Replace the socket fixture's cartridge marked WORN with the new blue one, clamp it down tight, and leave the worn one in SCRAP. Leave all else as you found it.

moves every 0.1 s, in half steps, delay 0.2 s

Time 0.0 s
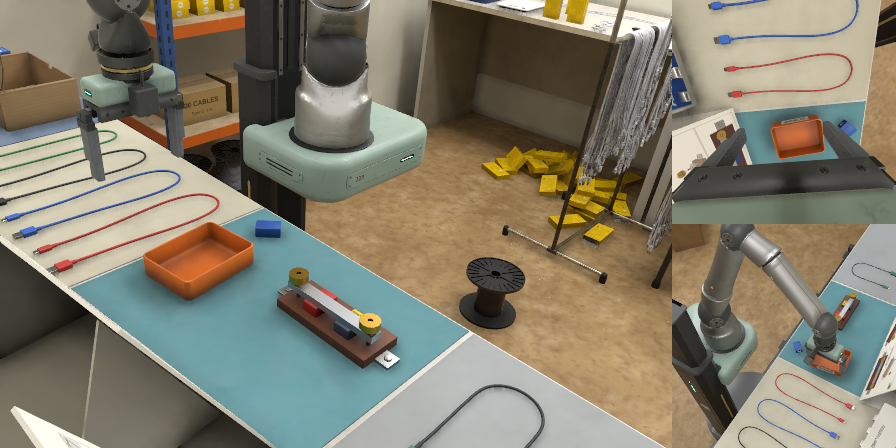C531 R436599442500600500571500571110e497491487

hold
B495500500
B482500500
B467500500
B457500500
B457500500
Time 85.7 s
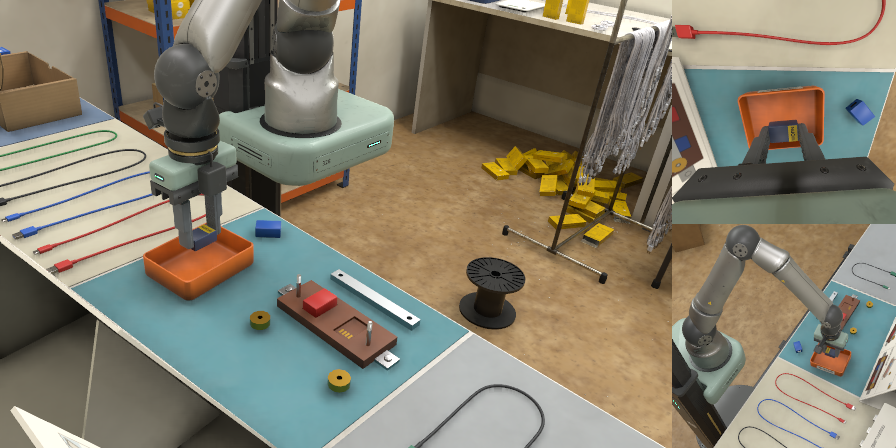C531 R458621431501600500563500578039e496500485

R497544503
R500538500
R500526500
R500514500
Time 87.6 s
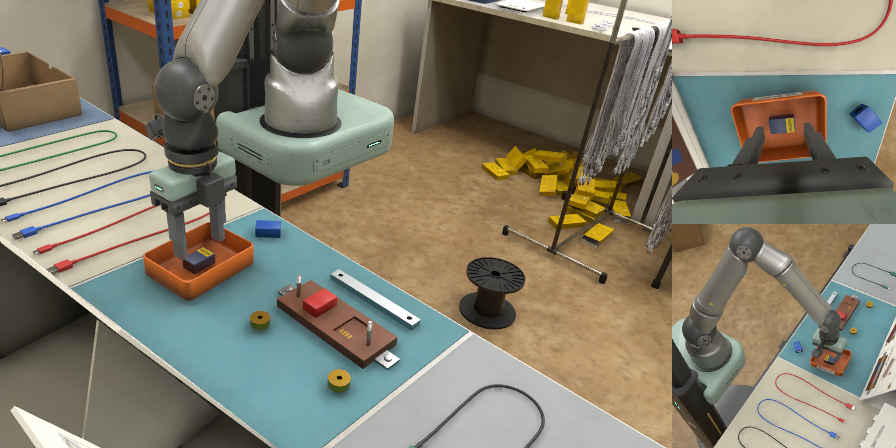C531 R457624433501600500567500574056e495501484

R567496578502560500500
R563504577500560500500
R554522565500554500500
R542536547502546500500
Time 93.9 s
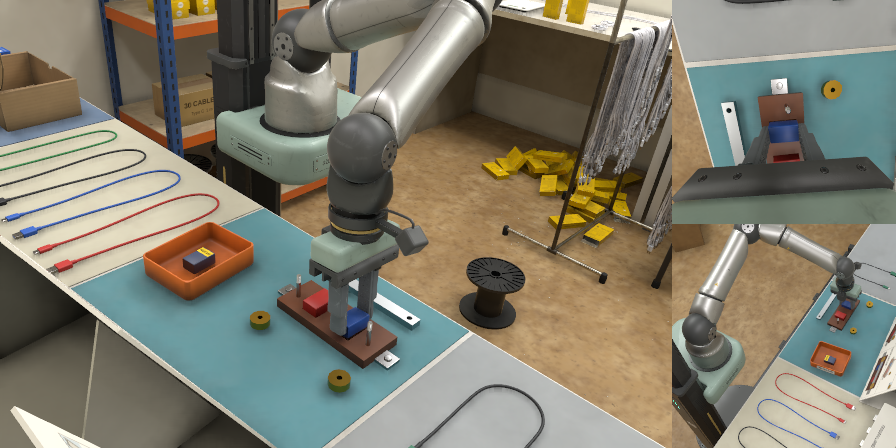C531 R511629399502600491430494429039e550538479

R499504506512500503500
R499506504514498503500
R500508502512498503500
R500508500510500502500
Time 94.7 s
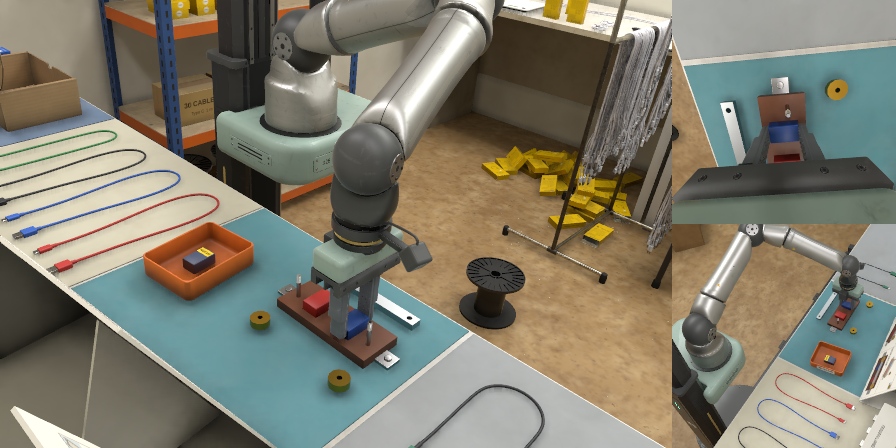C531 R511630399499600500430499429039e549542476

hold
hold
hold
hold
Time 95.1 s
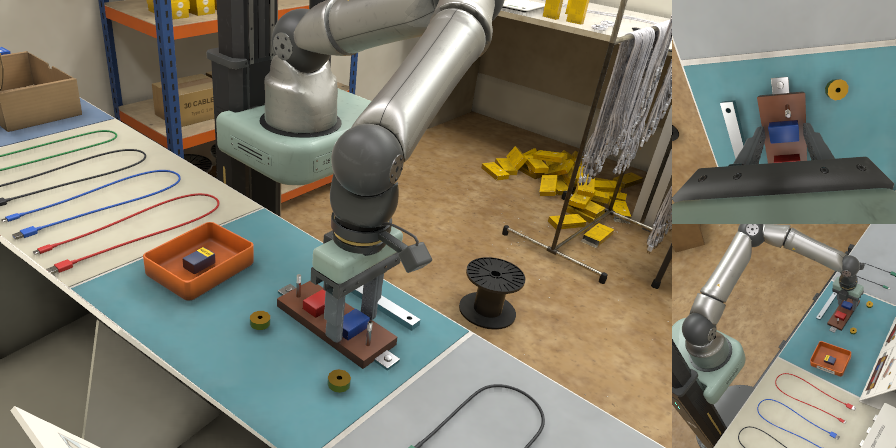C531 R511631399499600500430499429054e549542476

hold
R500484500
R501464502
R508446516e506472524
R514438534500500500482e515464541
R525458558e523462557
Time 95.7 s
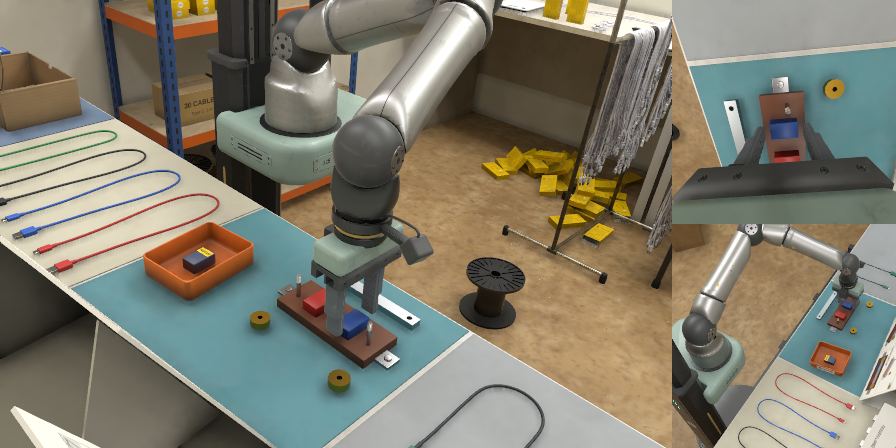C531 R511627399499600500430499429054e548539477

R531488574e529468565
R527518566e527486550
R520536546e522502530
R511536523502500500500
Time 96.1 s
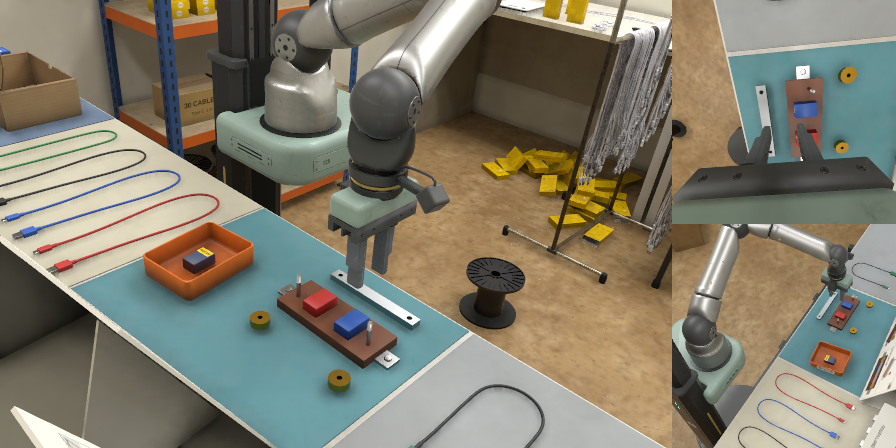C531 R517618410500600499430499429036e554532489

R504524509
R498514501
R500506500
hold
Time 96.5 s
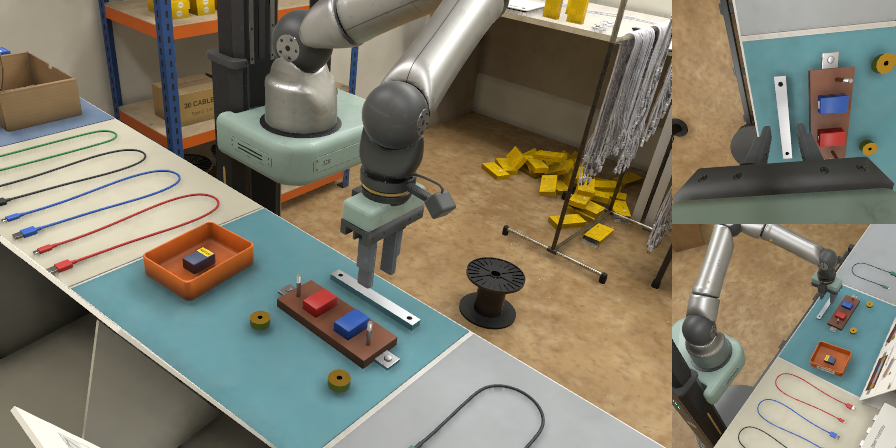C531 R520625417499600500430500429036e557532492

hold
hold
R500512500
R498524501
R498530501
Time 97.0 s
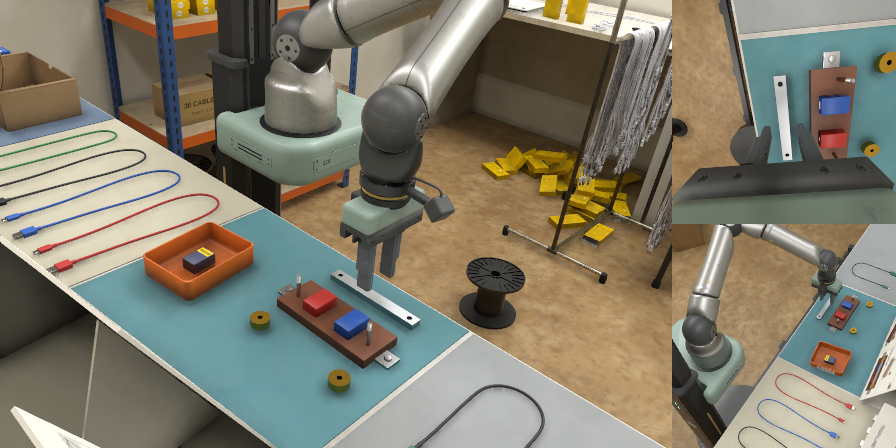C531 R520626417499600500430500429036e557533492

R500530500
R500526500500498500500
R500518500
R500508500
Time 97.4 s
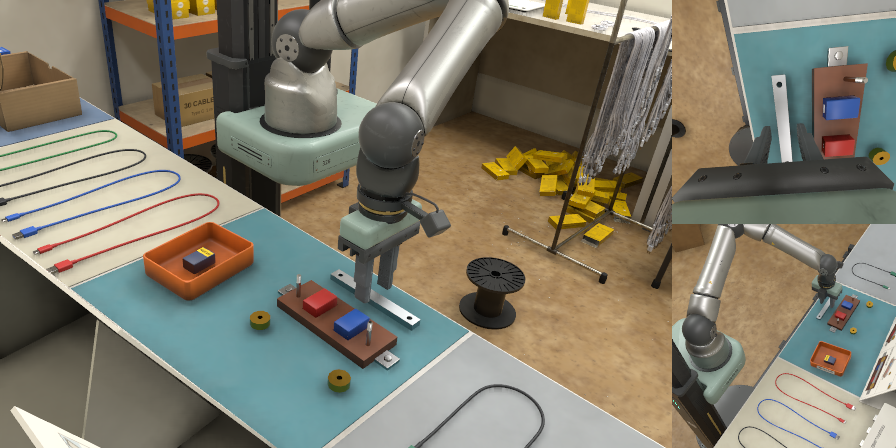C531 R519632417499600500430500429036e557535490

hold
hold
R500500500500500500464
hold
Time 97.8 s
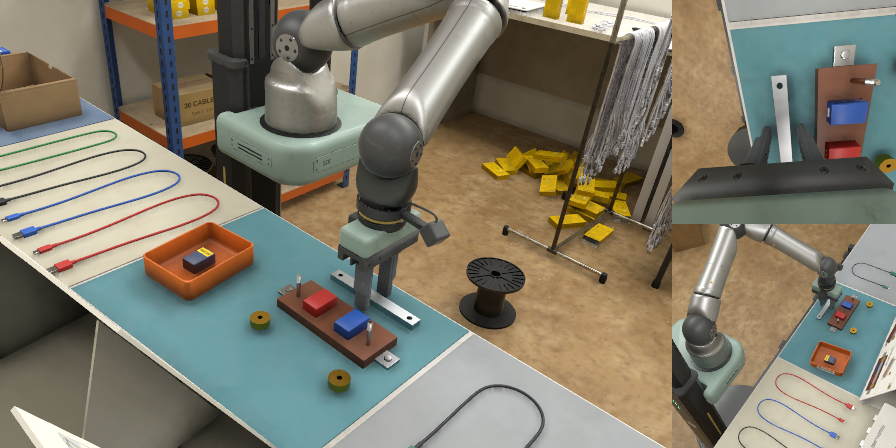C531 R519634417499600500430500428036e557536489

hold
hold
R500492500
R500476500
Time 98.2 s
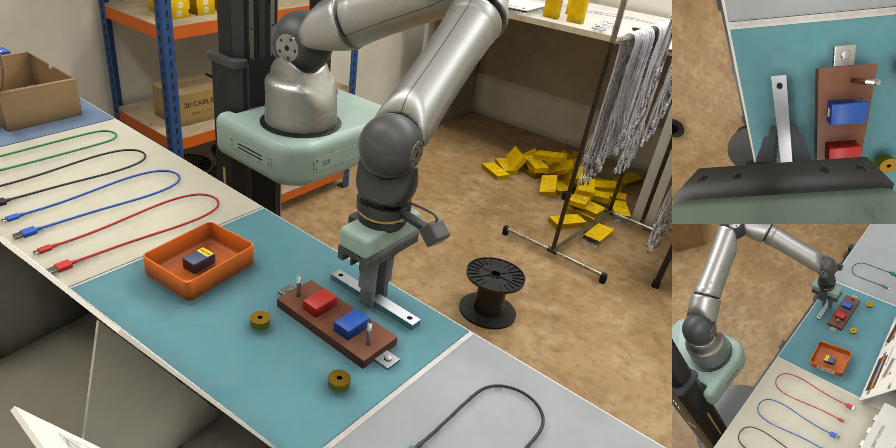C531 R519634417500600500430500428017e557536489

R497456497e498484510
R492438492e493478511
R479438476e483480494
R459450455500502500500
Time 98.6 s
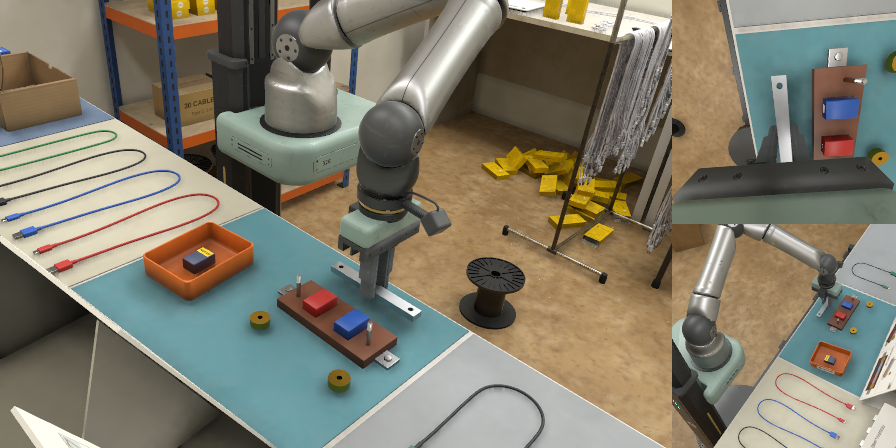C531 R519629417500600500430500428017e557534491

R448472444
R451494447
R462506460
R477508476
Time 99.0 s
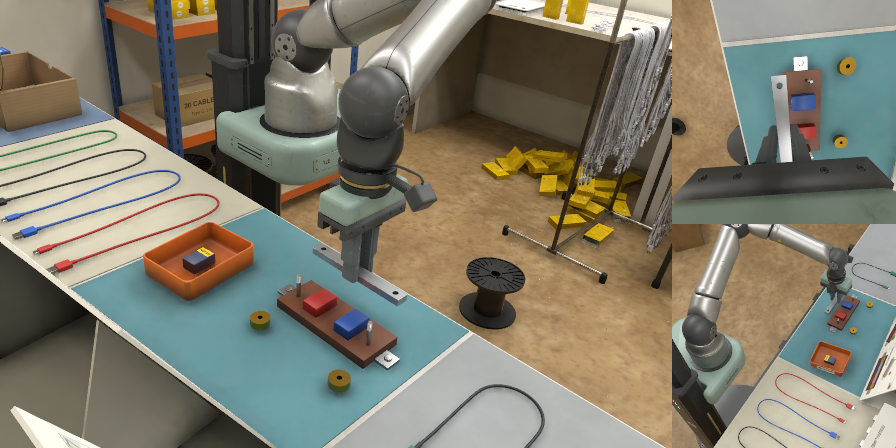C531 R511618409499600500430500429017e551532485

R489508487
hold
hold
R500500500
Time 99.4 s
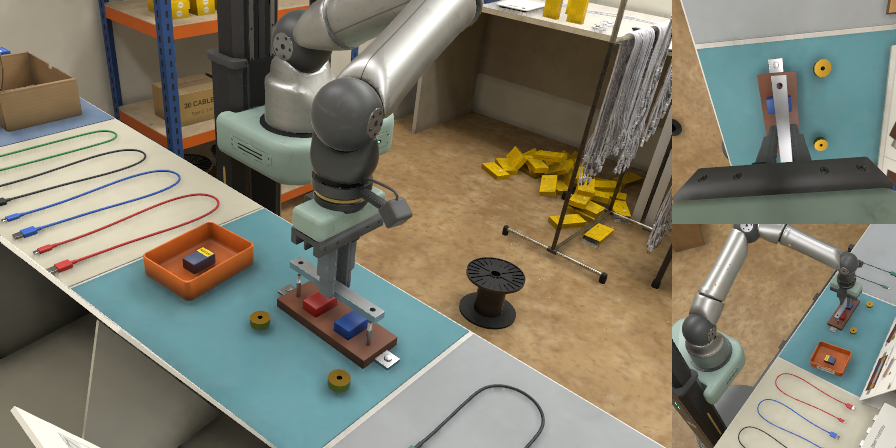C531 R505620402499600500430500429017e546534478

hold
hold
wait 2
R500504500
R500506500
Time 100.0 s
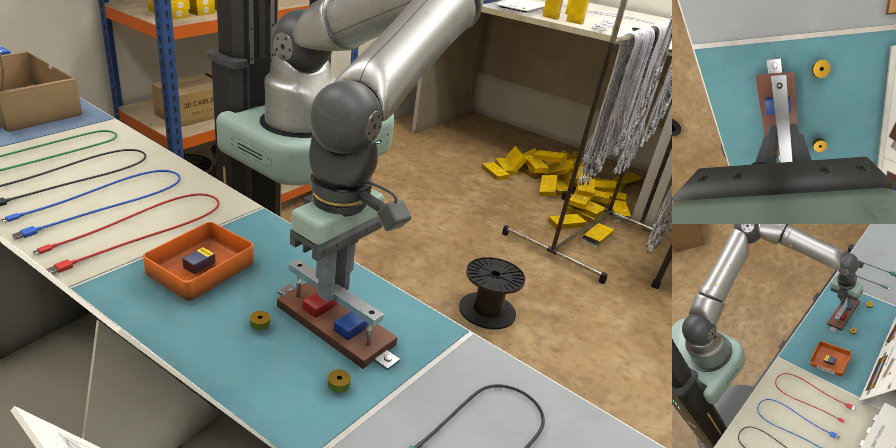C531 R505620402499600500430500429017e546534478

R498510500
R498512500
R500514500
R500514500e505512497
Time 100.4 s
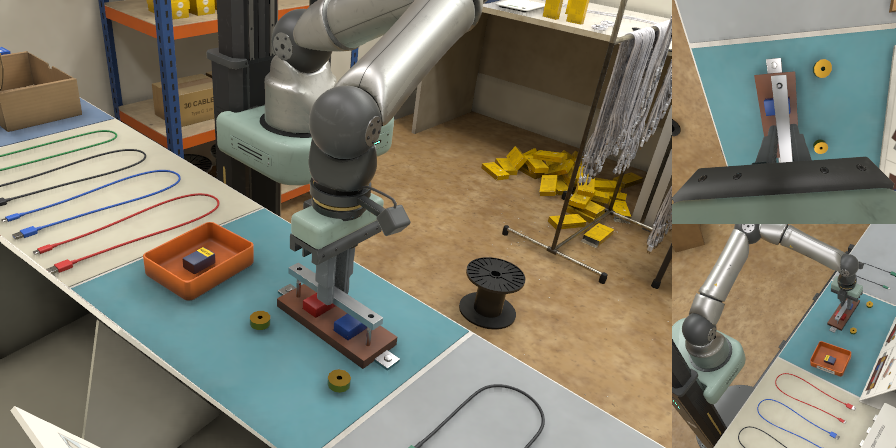C531 R505622402500600500430500429017e546535478

R500512500e505512497
R500510500
hold
hold
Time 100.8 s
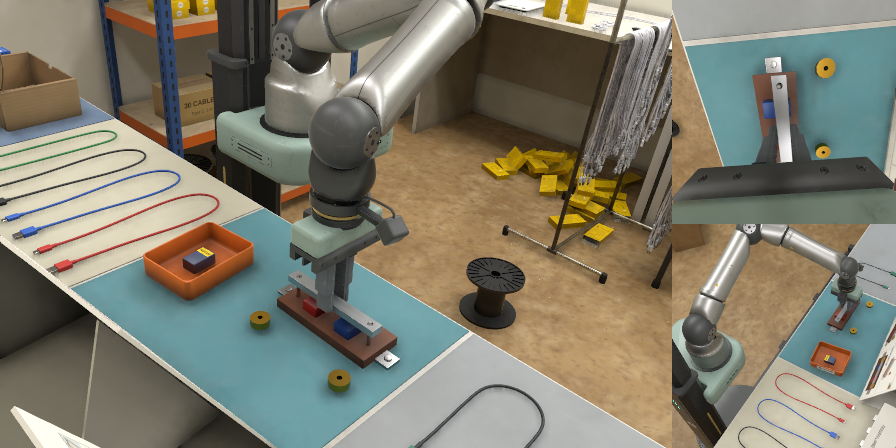C531 R505625402499600500430500429017e547537477

R502504500
R504502501
R502502500
R500502500
R496502499
R496502501
R498502501
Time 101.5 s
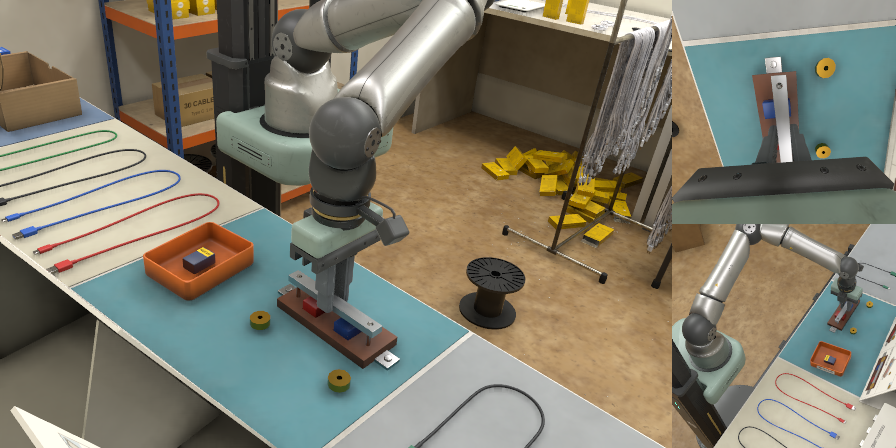C531 R505625402499600500430500429017e547537477

R499502504
R501502502
R500502498
R501500494
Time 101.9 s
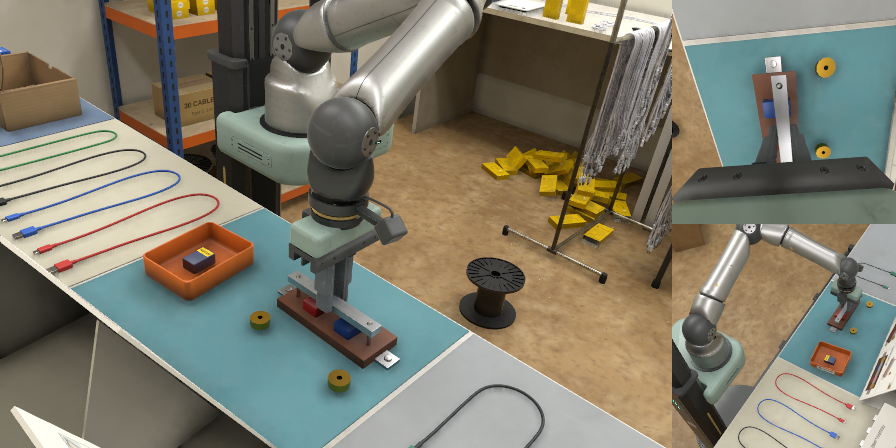C531 R505625402500600500430500429017e547537477

hold
R500500498
R500502500
hold
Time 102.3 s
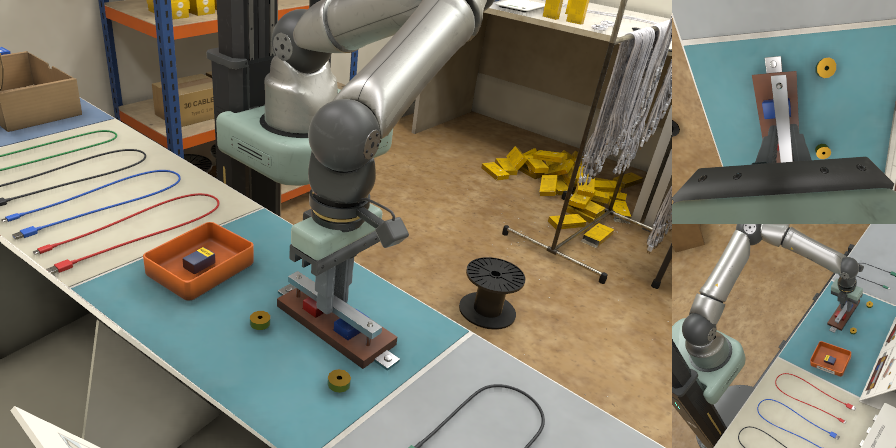C531 R505625402499600501430500429017e547537477

hold
hold
R500504500
R500508500
R500510500
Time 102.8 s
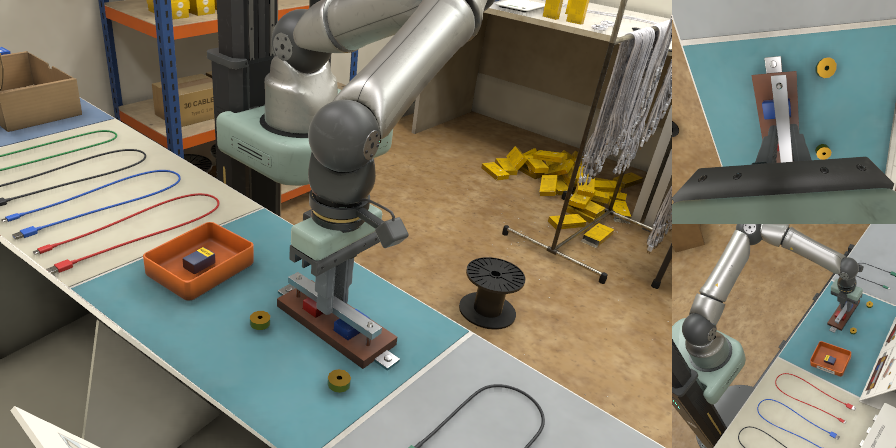C531 R505625402499600500430500429017e547537477

R500508500
hold
hold
R500502500500500500517
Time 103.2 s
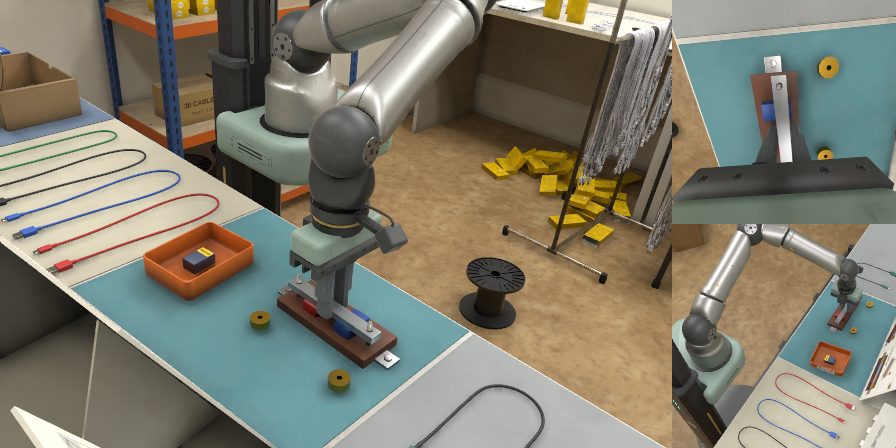C531 R505627402499600500430500429017e547538476

hold
hold
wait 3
R500482500500494500500
R498466500500482500510
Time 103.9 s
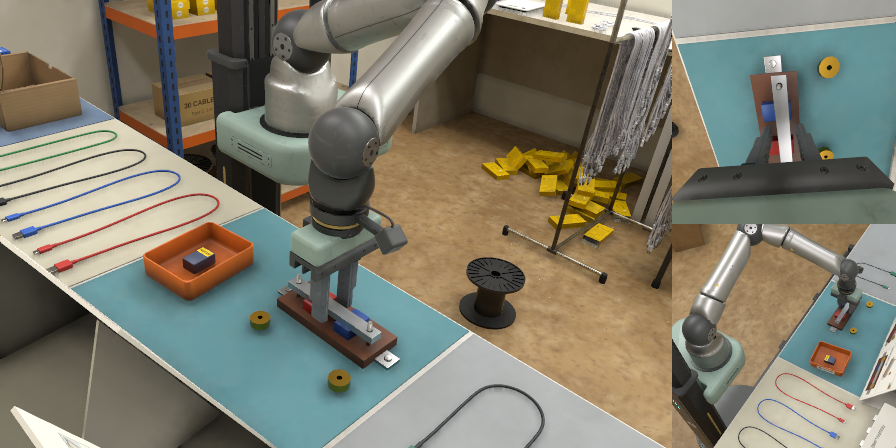C531 R505627402499600500430500429034e547538476

R492462500500450500500
R484466498500418500500e475464502
R472474497500404500500e468466496
R466482498500402500500e461464492
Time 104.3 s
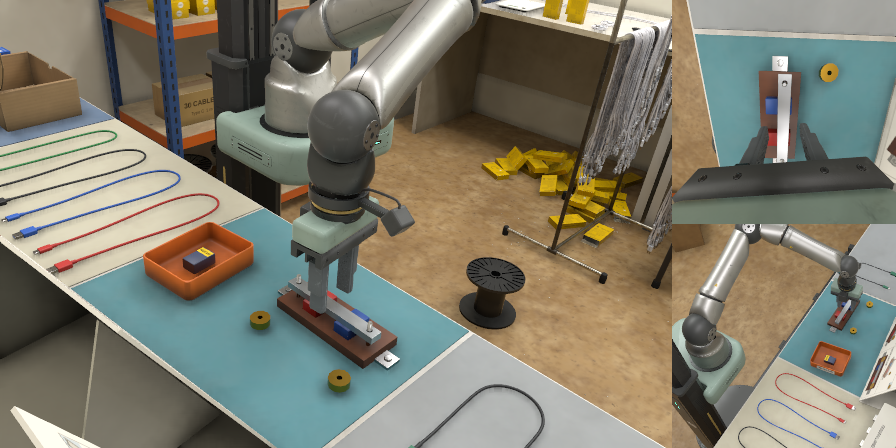C531 R504622402499600500445500417044e545533478

R461490499500402500500e455466491
R459496498500402500500e453470491
R459500498500402500500e453474489
R459500498500402500500
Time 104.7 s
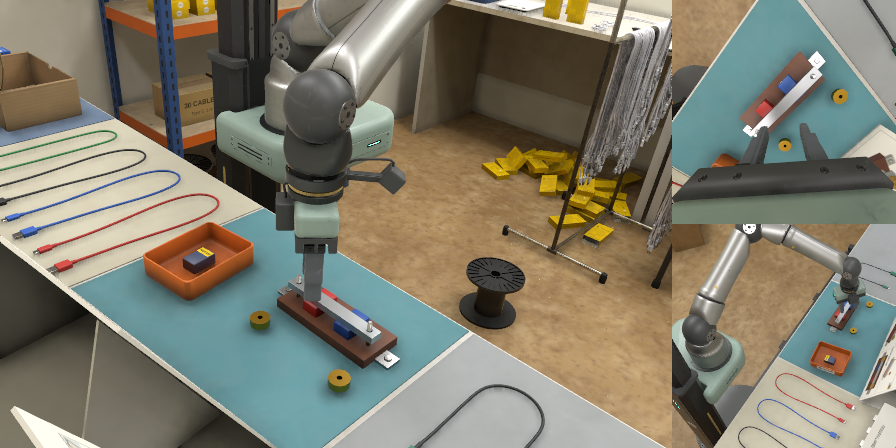C531 R497617402500600499517499401044e537526477

R461506499500402500500
R464514497500402500500
R469522499500402500500
R476528498500404500500e463496485
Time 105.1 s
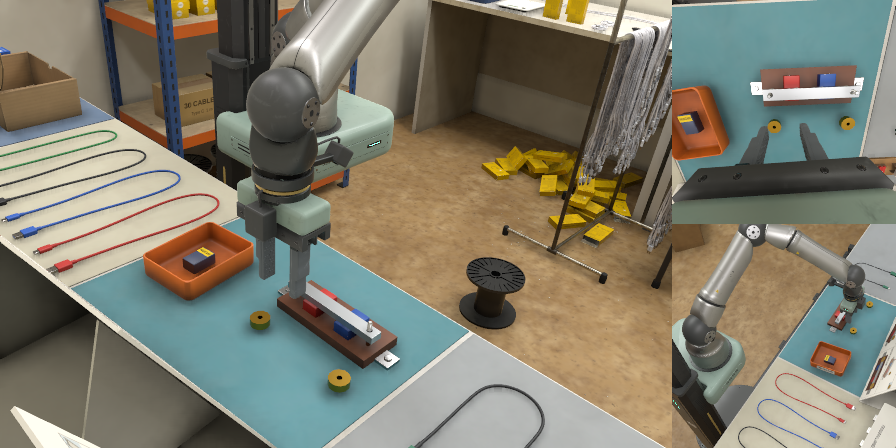C531 R488618402500600499580499440044e525520474

R484526498500420500500
R494524501500438500500
R498514501500462502500
R500506500500482502500
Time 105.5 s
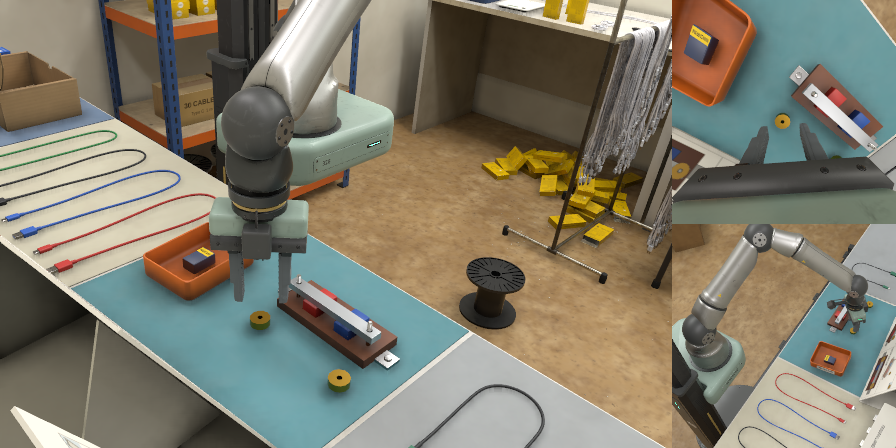C531 R482624401501600500600499507044e516518471

R500502500
hold
hold
hold
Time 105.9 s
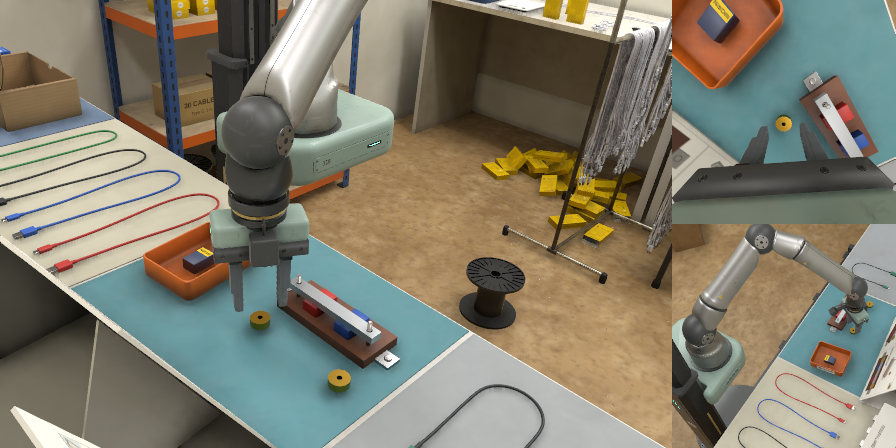C531 R482626402500600500597500525044e514518471

R500512500
R500524500
R500530500
R500530500
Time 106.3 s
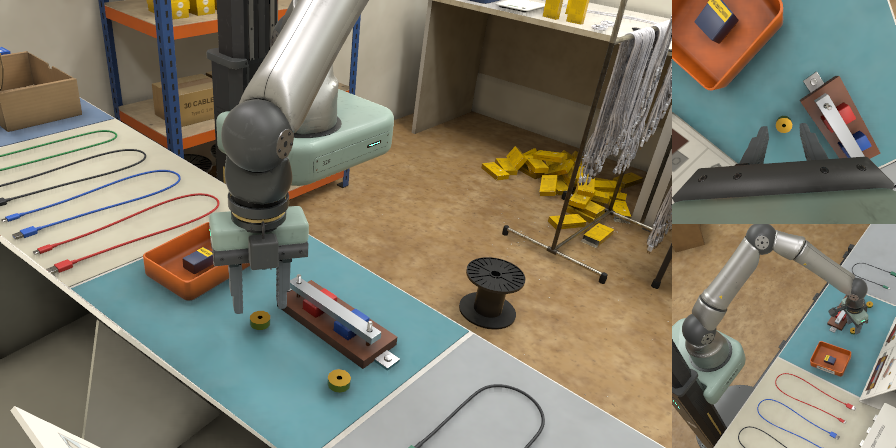C531 R482627402500600500597500525044e514518470

R500526500
R500518500
hold
hold
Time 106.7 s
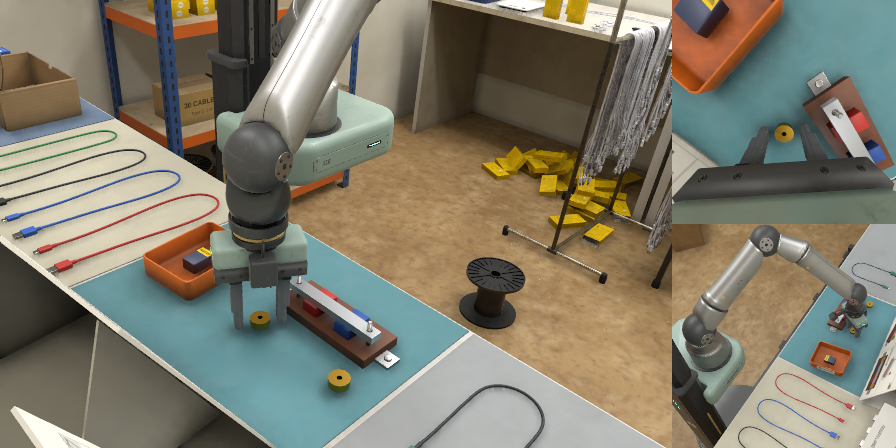C531 R482633402500600500597500525044e514521468

R500500500
hold
R500500500500500498460
R500500500500500500460
R500500500500500500461
R500500500
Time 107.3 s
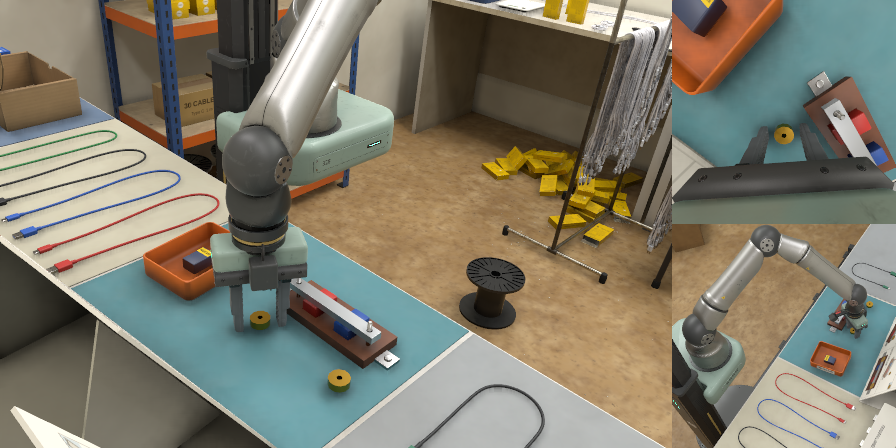C531 R482634402501600500597500525039e514522467

R498496500500496500500
R500482500500480500500
R500466500500460500500
R500454500500432500500e483470519
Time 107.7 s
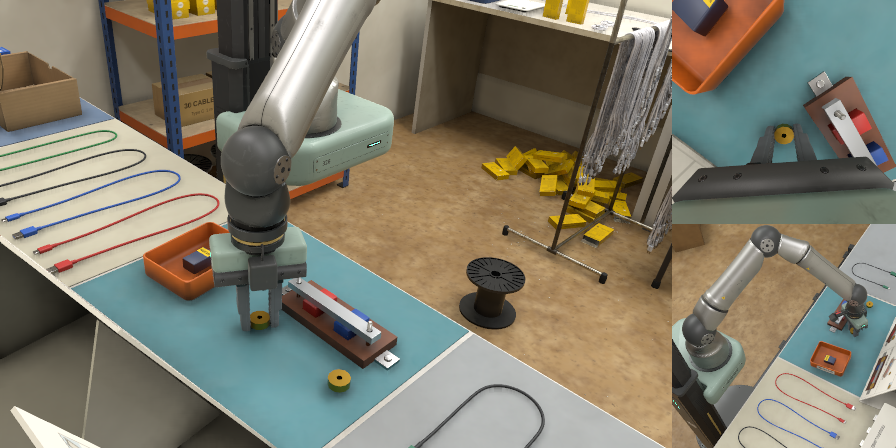C531 R482634402500600500596500526026e514522467

R505450503500410500500e478464523
R512452511500402500500e473460528
R516458518500400500500e474460533
R524470527500400500500
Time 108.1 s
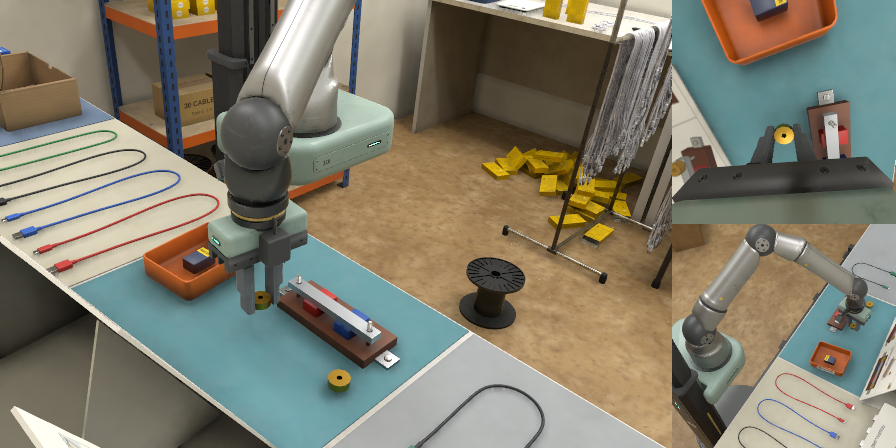C531 R482624402501600500572500569026e510515472

R529482532500400500500
R533494535500400500500
R533502535500404500500
R526510527500422500500
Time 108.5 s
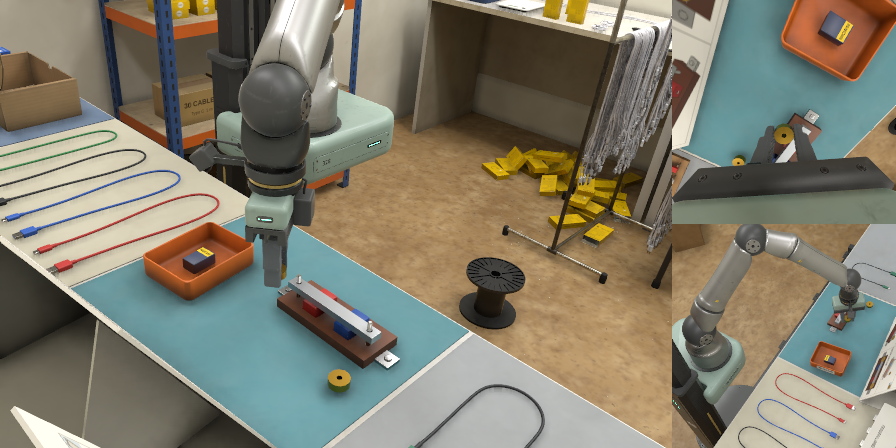C531 R487618407501600500503500600026e504506479

R518512519500442500500
R510508509500466500500
R503504503500484500500
R500502500
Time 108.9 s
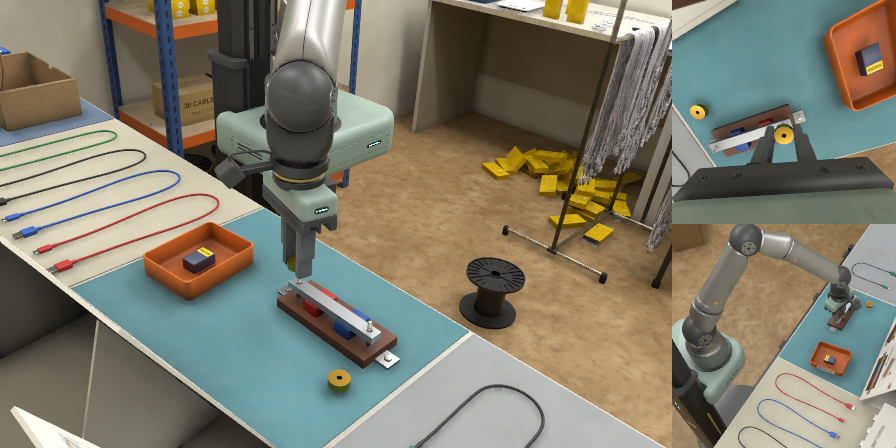C531 R493619413500600500445500583026e501503483

hold
hold
R498504500
R499506498e508506494
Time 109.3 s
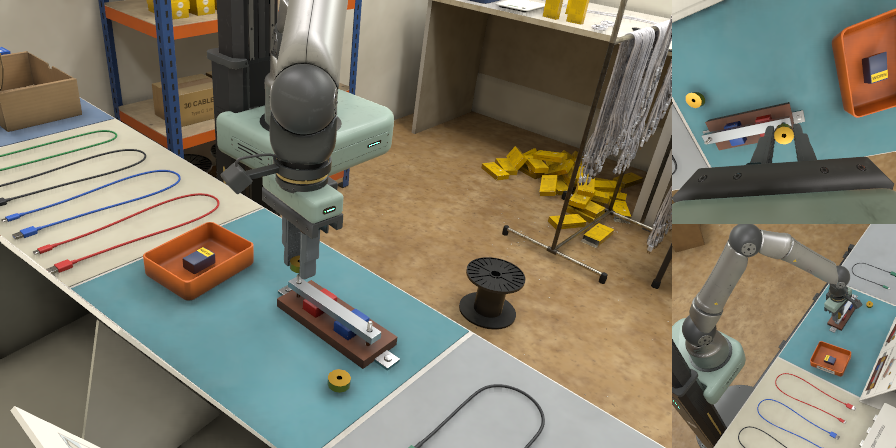C531 R494620414500600500439500579026e500503483

R500508498
R500510500
R500512502
R500512500
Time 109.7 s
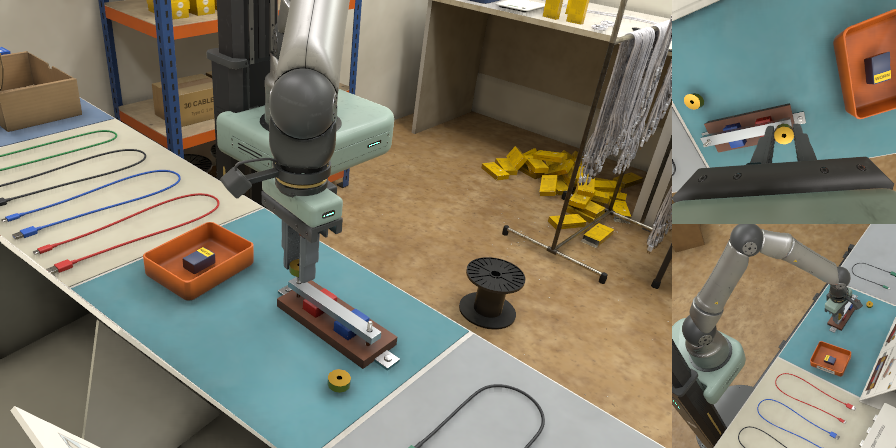C531 R494621413500600500439500579026e501504482

R500508500
R500506500
hold
hold
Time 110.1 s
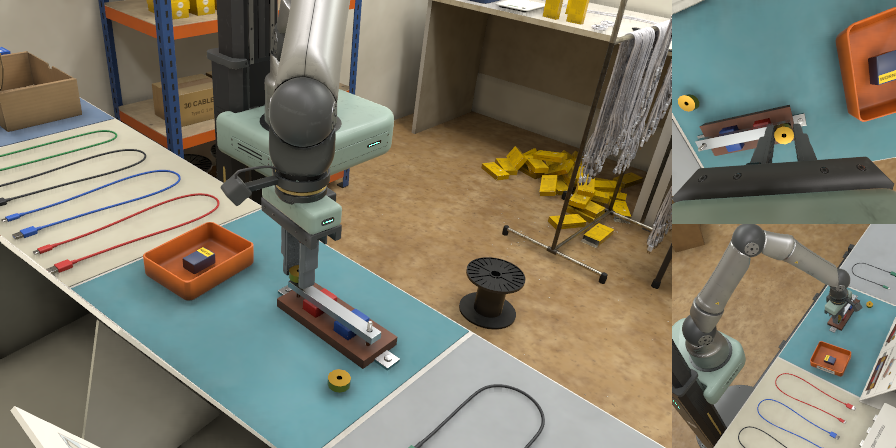C531 R493624414500600500439500579026e501505481

R500502500500514500500
R500502500500532500500
R500502500500564500500
R500502500500594500500
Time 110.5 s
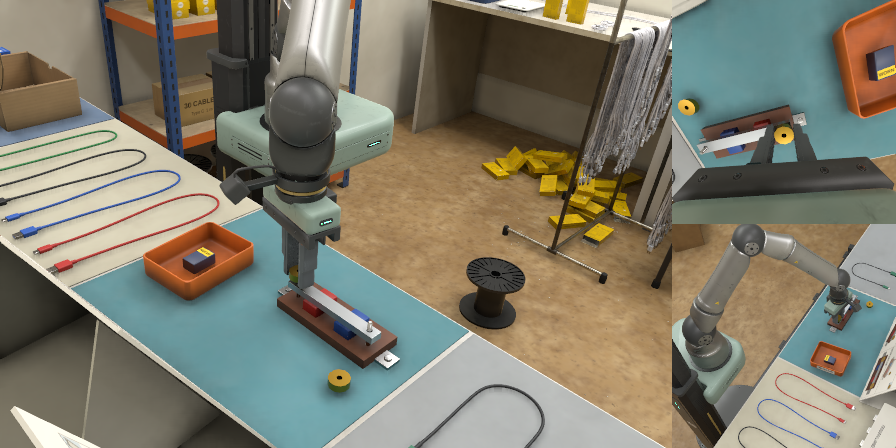C531 R493624414500600500445500584026e502505480

R500502500500606500500
R500502500500608500500e541512500
R500502498500610500500
R500502498500608500500
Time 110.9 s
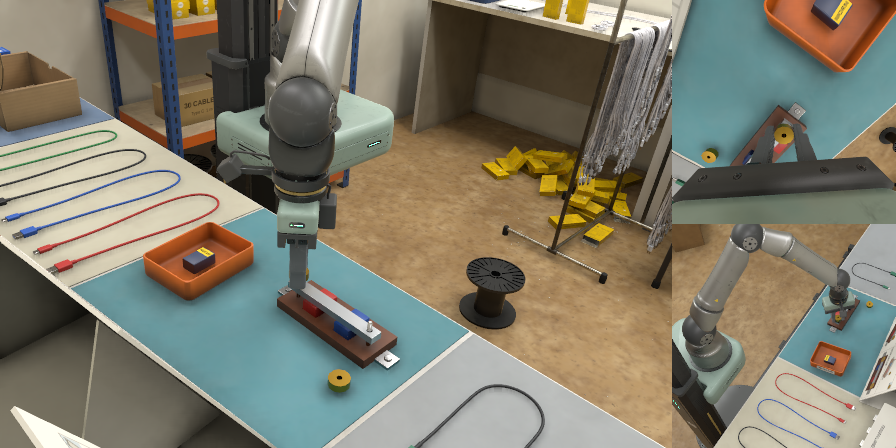C531 R493624414500600500513500599026e507506481

R500502498500608500500
R500502498500610500500e543518500
R500502498500608500500
R500502498500608500500
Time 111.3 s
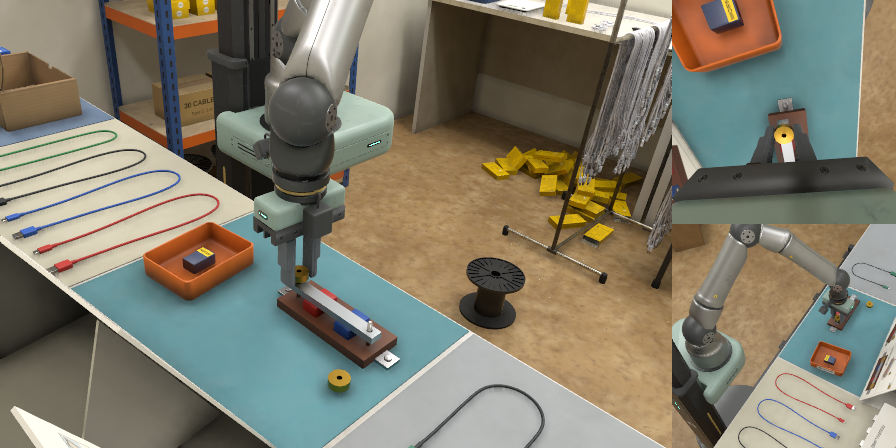C531 R493624414500600500582500557026e515508481

R500502498500610500500e543524500
R500502498500608500500
R500502498500608500500
R500502498500610500500e542530498
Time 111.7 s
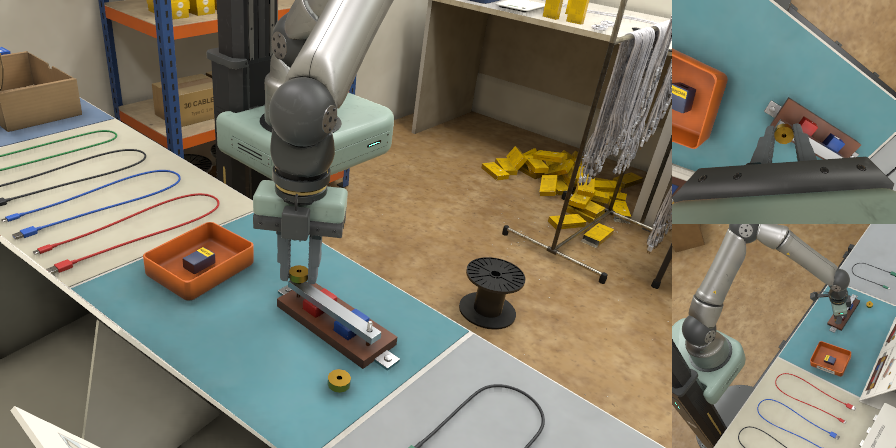C531 R493624414500600500597500478026e525513481

R500502500500610500500
R500502500500608500500
R498502500500608500500e540536497
R498502500500608500500
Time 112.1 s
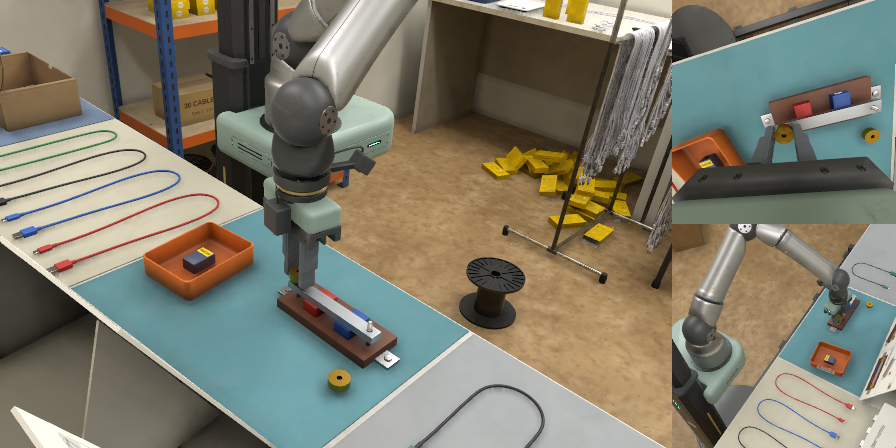C531 R494624414500600500549500413026e534519481

R500502500500608500500
R500502500500608500500
R500502500500608500500e532540497
R500502500500608500500
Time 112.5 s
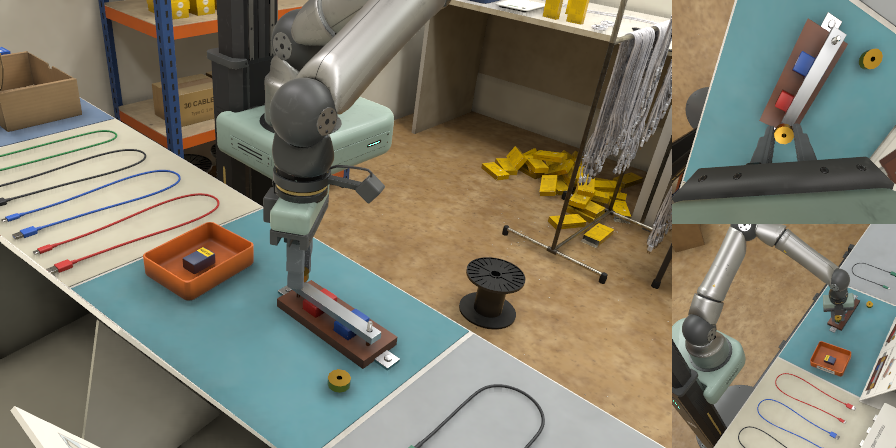C531 R494624414500600500468500405026e541526480

R500502502500608500500
R500502502502604500500e524538496
R500502502502588500500
R500502502500568500500
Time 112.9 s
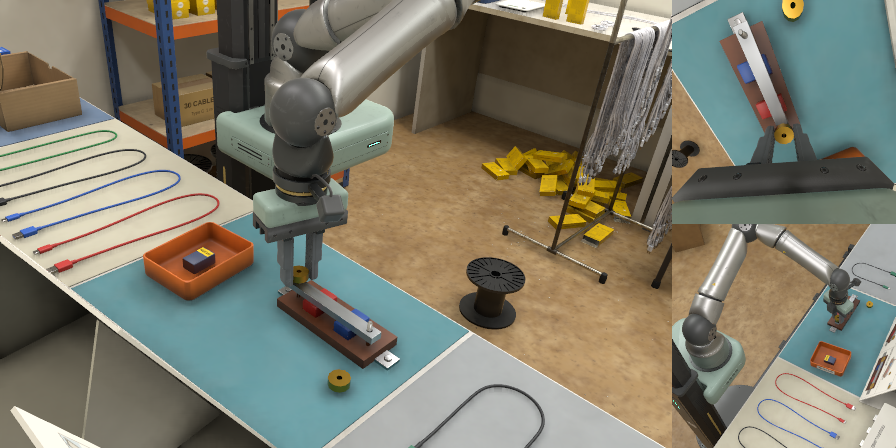C531 R493624413500600500408500460026e547533479

R500502502500538500500
hold
hold
R500502502502486500510
